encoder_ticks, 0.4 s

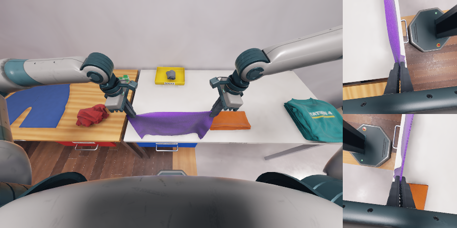R joints 117 47 -125 138 93 -60 -5, 419 -195 1108, 0 13 -99, 100 -1 0, 3. L joints 85 51 -87 138 87 -86 -4, 422 188 1094, 0 -11 -99, -100 1 0, 4. Torso joints 855. Base. Head 0 57. Camera 125 0 1566, 54 0 -84, 0 -100 0
3380,2584,630,3621,3101,1365,1995,3,3010,2625,1060,3613,3039,1074,2007,4,855,0,0,2048,2048,2700

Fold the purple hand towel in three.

3380,2584,629,3621,3101,1364,1995,0,3011,2625,1060,3613,3039,1073,2005,0,855,0,0,2048,2048,2699
